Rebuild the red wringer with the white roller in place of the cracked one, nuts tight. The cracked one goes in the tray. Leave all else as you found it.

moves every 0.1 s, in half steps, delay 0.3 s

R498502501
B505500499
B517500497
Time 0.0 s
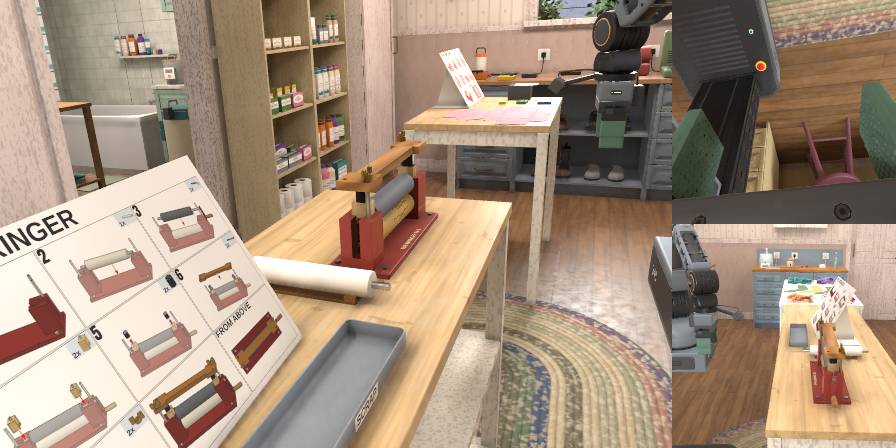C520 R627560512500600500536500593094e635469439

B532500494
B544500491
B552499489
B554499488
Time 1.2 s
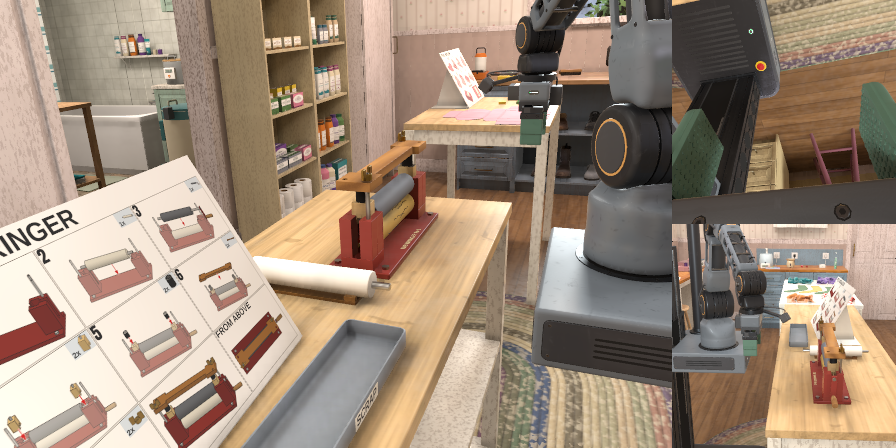C520 R596560527500600500541500591094e602469454

hold
hold
R484490507500500500460
R466478513500500500460
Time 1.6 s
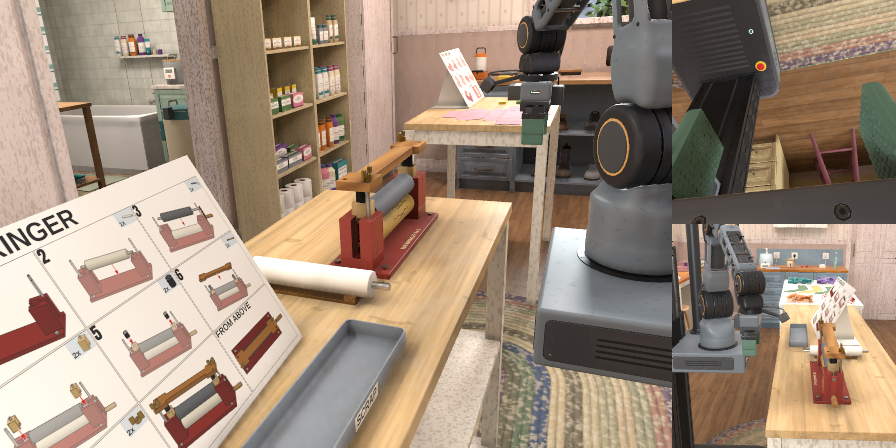C520 R597560527500600500541500591094e602469454

R438476523500500500460
R415480531
R404482536498500501460
R404482536500500500468
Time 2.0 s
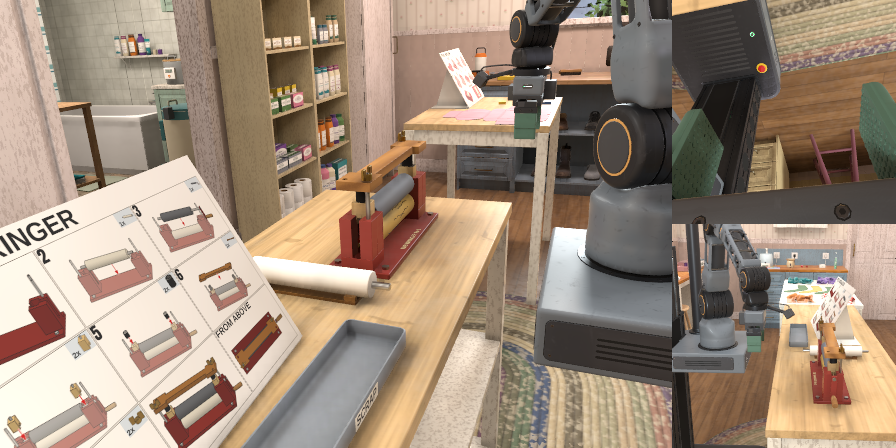C520 R592556528500600501541499591092e602469454

R403482534
R403482534500498500500
R403482534
R404482536
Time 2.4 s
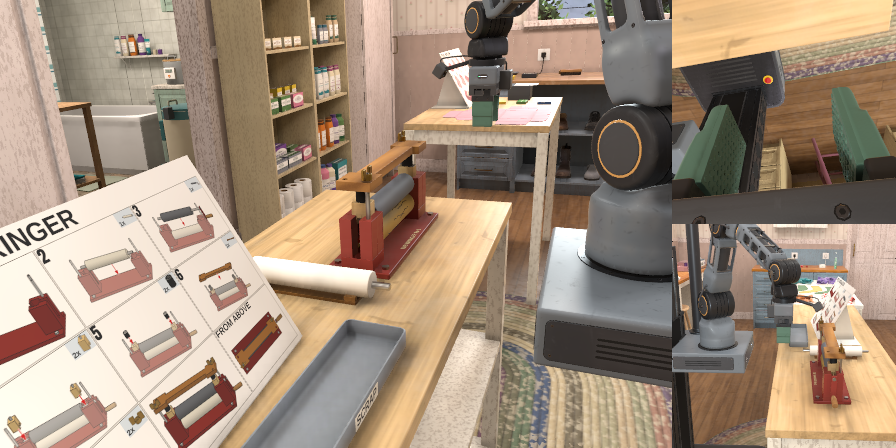C520 R571551535500600500541499591056e596471460

R403482534
R403484534
R410490533
R419500529
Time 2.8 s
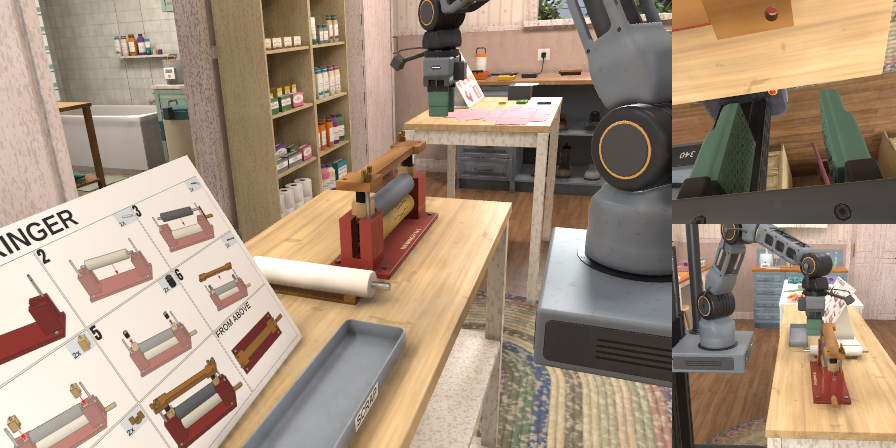C520 R550546542501600500540499592046e588476468

R452524519
R484544507
R499534503
hold
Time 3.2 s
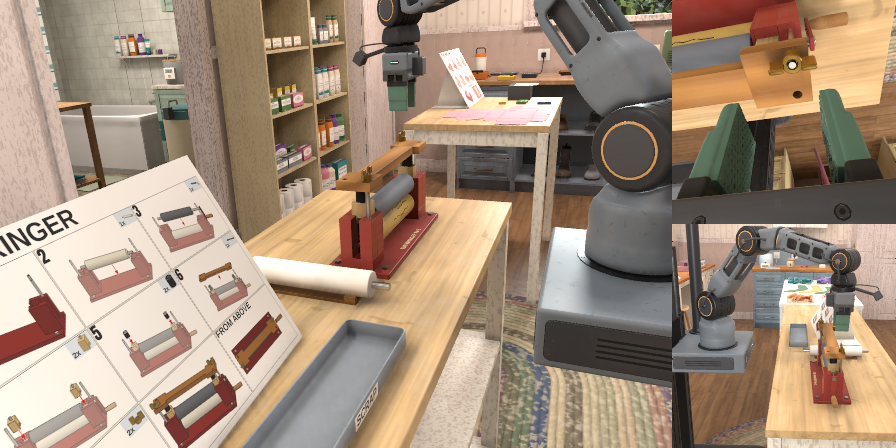C520 R532544548501600500540500592046e577485477

hold
hold
hold
R500504504
R499506507
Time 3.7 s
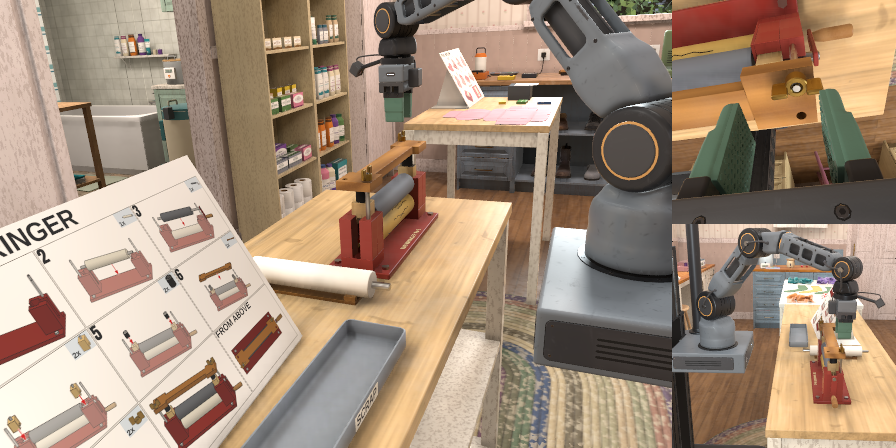C520 R531549548500600500540500592046e576487478

hold
hold
R499504503
hold
hold
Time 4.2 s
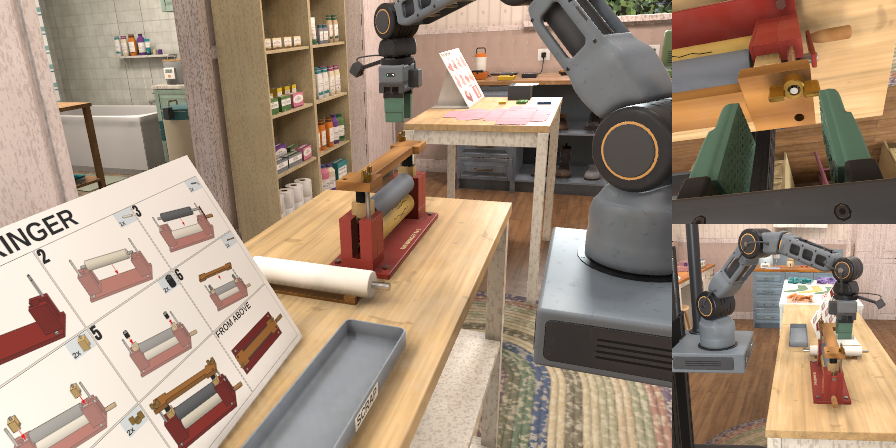C520 R531550548500600500540500592046e576487479

R517514488498500501500
R543526468
R539536470
R517542488500502500500
R491534510499508498500
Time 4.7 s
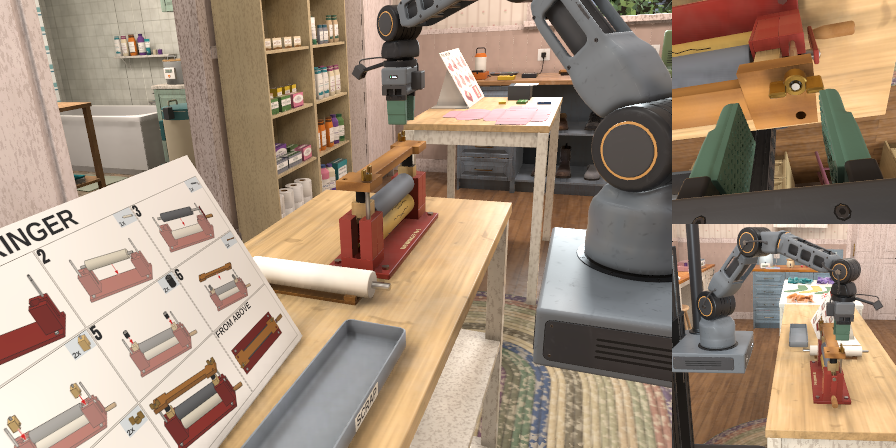C520 R534552546500600500540500592046e577486478

R476516524499516498500
R463506529500522500500
R451504532501522502500
R438506543503522503500
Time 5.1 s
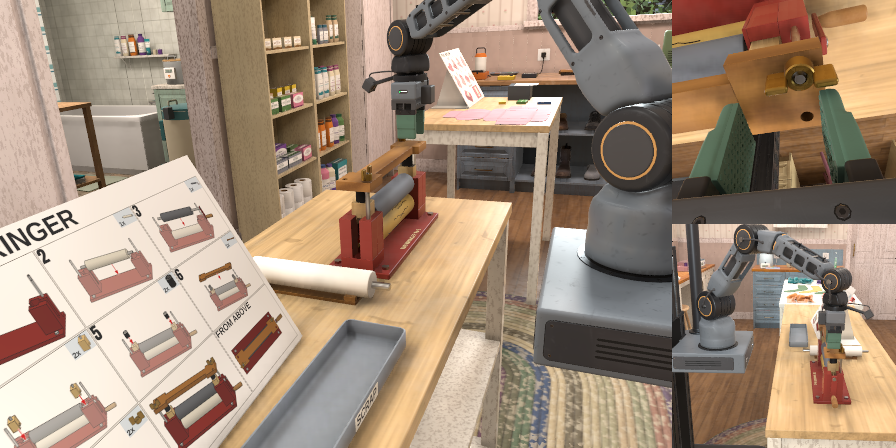C520 R536558545500600500544500590046e579484476

R445508533500522500500
R460500509501522502500
R464502492501522502500
R473504479500522500500
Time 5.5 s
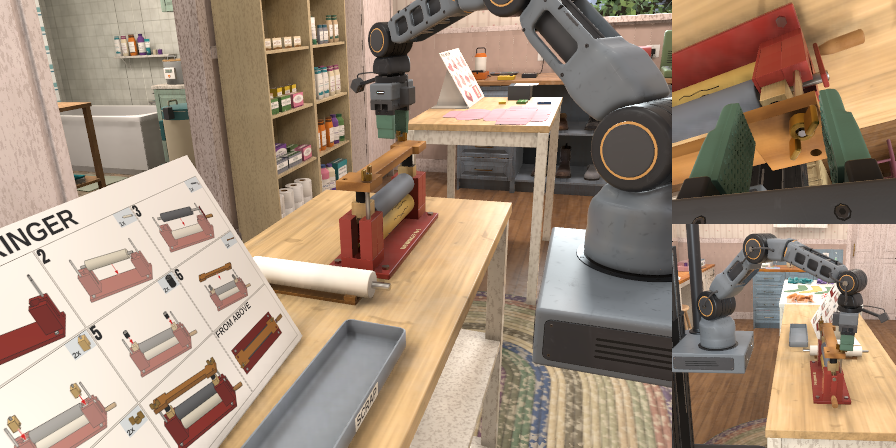C520 R527559551500600499559500581047e573491481

R488504473500522500500
R506504469500522500500
R521502469500522500500
R528502468498524501500
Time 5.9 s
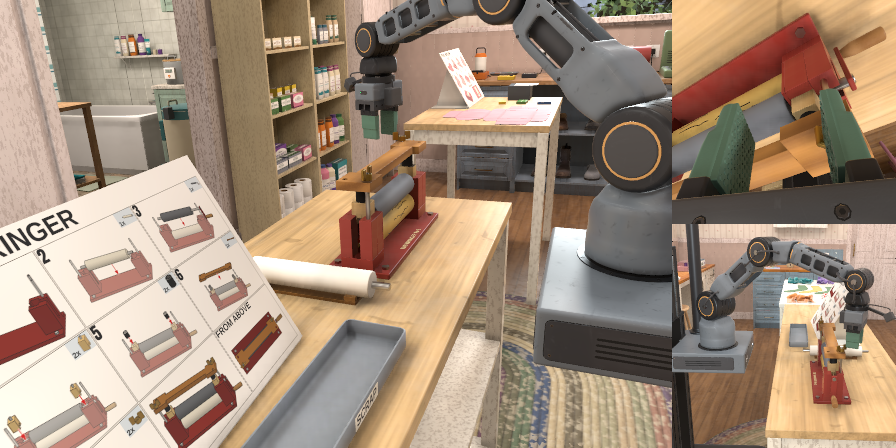C520 R521558548500600500572500569047e569493482

R528502468498524501500
R526502484499522498500
R530502504499522498500
R529504520500524500500
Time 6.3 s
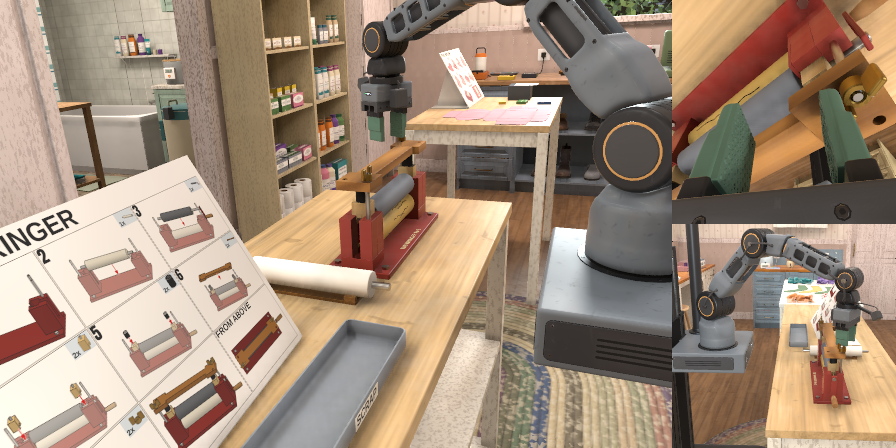C520 R525558541499600500583501556046e573487477

R524504529500524500500
R510504542499524498500
R492504552499522498500
R483504556500522500500
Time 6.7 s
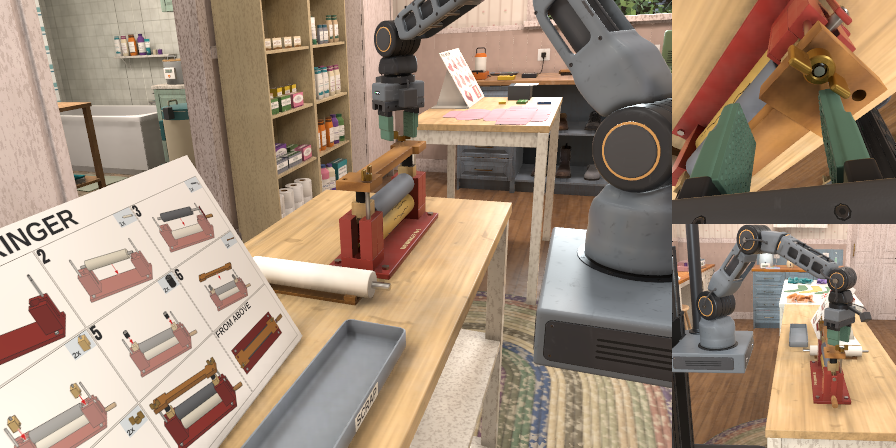C520 R531558541499600500591500541046e576484475

R486504557500522500500
R481504546500522500500
R472506532500522500500
R465504515500522500500
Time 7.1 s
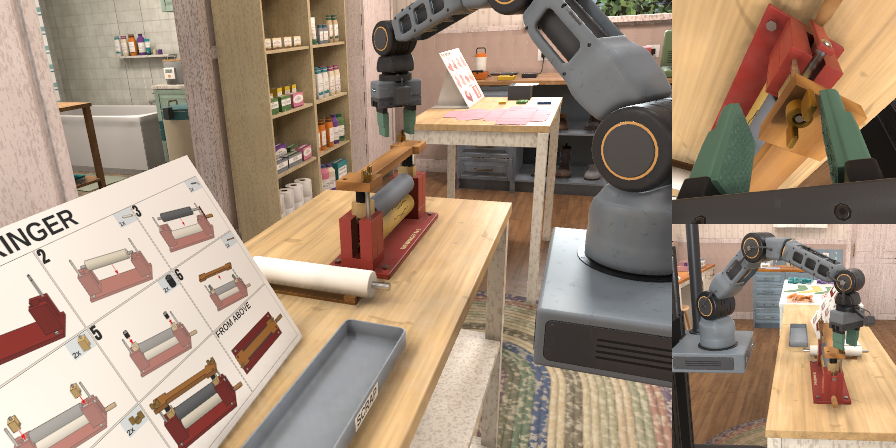C520 R530558552500600500597500524046e574490481

R462504503501522502500
R470504487501524502500
R483504472500524500500
R493502464500522500500
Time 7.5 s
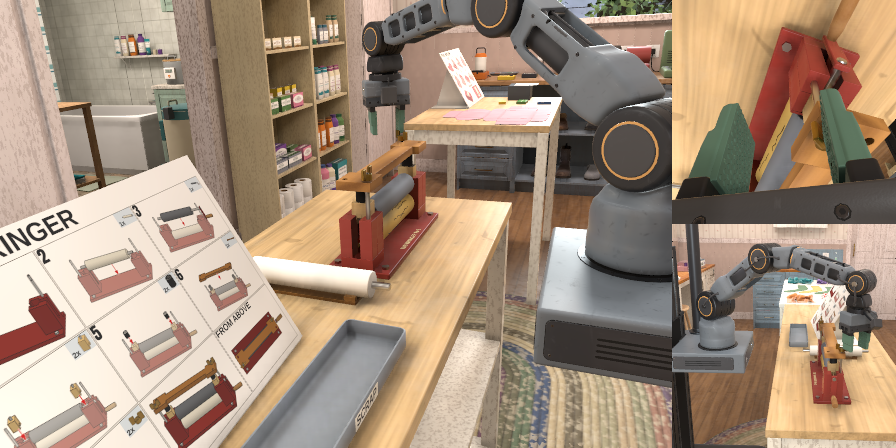C520 R524558557500600500600500507047e570498487

R492502458500522500500
R498502461500522500500
R507502471500522500500
R521502482498524501500
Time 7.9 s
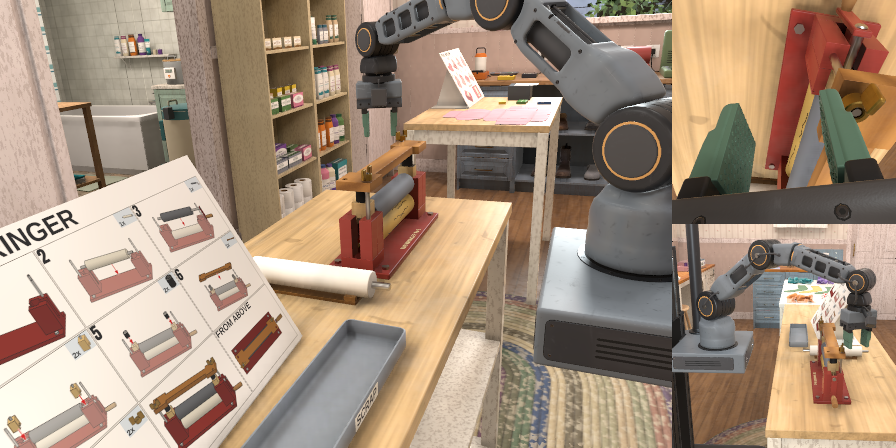C520 R521558551500600500599500490046e569496484

R532504493498524501500
R535504511499522498500
R532502528499522498500
R527504543500524500500
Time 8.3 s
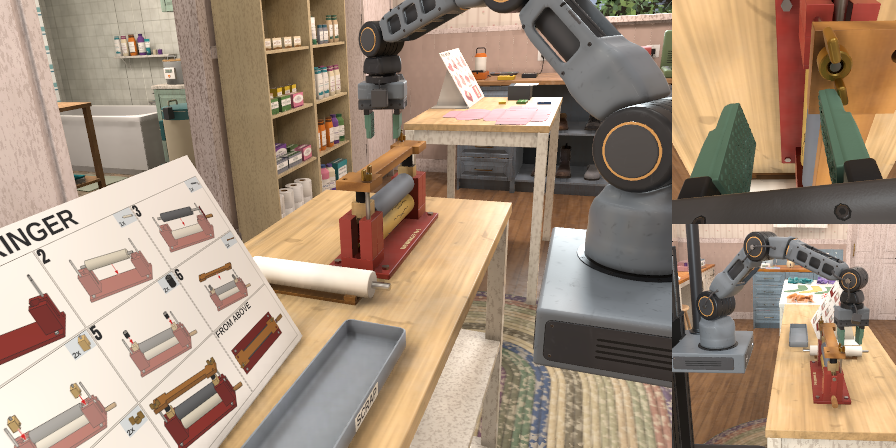C520 R523558544499600500596501472046e571489479

R527504551500524500500
R523504553500522500500
R515504548500522500500
R501504541500522500500
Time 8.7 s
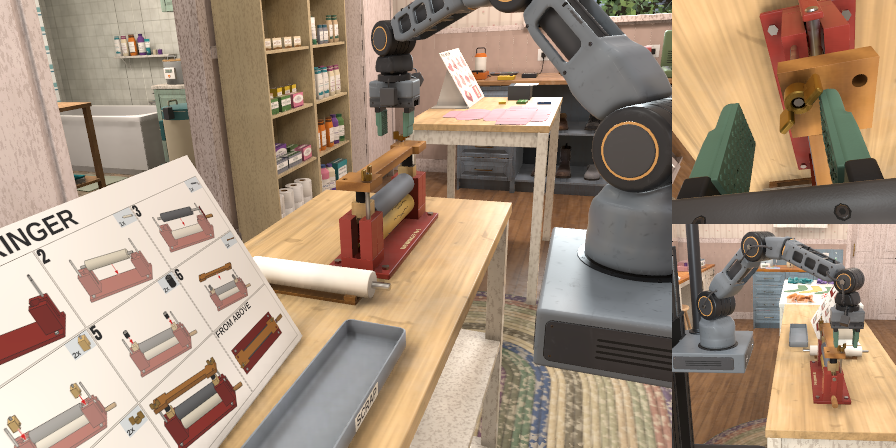C520 R530558550499600501590501456046e574489480

R484504538500522500500
R474504525500522500500
R469504509500522500500
R466504491500524500500
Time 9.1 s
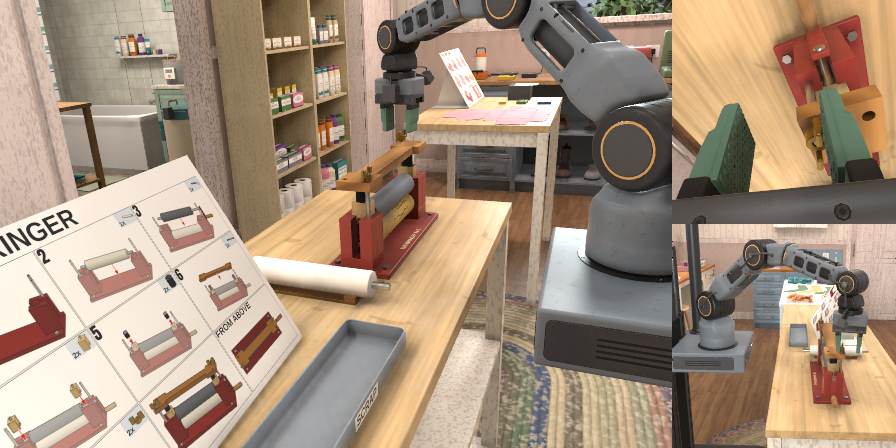C520 R532558560499600500581500441047e574495487

R464504479500524500500
R466504473500522500500
R468504472500522500500
R484502474500522500500
